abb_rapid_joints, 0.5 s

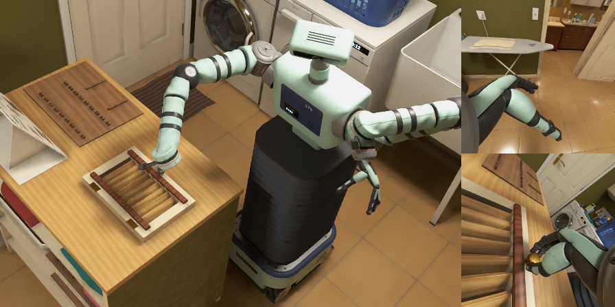R joints 102 38 -102 65 -125 132 -58, 552 -213 59, 0 0 -100, -61 -80 0, 18, tips 12 23 105, 21 53 106, 5 54 105. L joints 49 142 -12 136 -110 98 -45, 370 398 355, 72 2 -69, 26 -93 25, 81, tips 13 10 103, 18 -89 104, 3 -89 105. Torso joints 200. Base. Camera 1316 740 1505, -51 -44 -74, -72 68 10
T_ROB_R: MoveAbsJ [102.1,38.0,-102.2,65.2,-125.5,132.5,-57.6], vmax, fine, tool0;
T_ROB_R: g_MoveTo 17.6;
T_ROB_R: Set_thumb [11.5,23.3,104.8];
T_ROB_R: Set_index [21.0,52.8,105.6];
T_ROB_R: Set_middle [4.9,54.3,105.5];
T_ROB_L: MoveAbsJ [49.5,142.5,-12.2,135.8,-110.4,98.3,-44.7], vmax, fine, tool0;
T_ROB_L: g_MoveTo 80.6;
T_ROB_L: Set_thumb [12.7,10.3,103.3];
T_ROB_L: Set_index [17.8,-89.0,104.3];
T_ROB_L: Set_middle [3.4,-89.5,105.3];
Set_torso [199.5];
Set_base [0.0,0.0,0.0];

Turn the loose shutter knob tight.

T_ROB_R: MoveAbsJ [91.4,37.7,-83.9,44.2,-116.9,142.0,-20.2], vmax, fine, tool0;
T_ROB_R: g_MoveTo 2.9;
T_ROB_R: Set_thumb [14.5,31.6,102.9];
T_ROB_R: Set_index [19.9,48.3,104.5];
T_ROB_R: Set_middle [5.3,51.1,104.1];
T_ROB_L: MoveAbsJ [49.5,142.4,-12.2,135.9,-110.4,98.3,-44.6], vmax, fine, tool0;
T_ROB_L: Set_middle [3.4,-89.4,105.3];
Set_base [0.0,0.1,0.0];
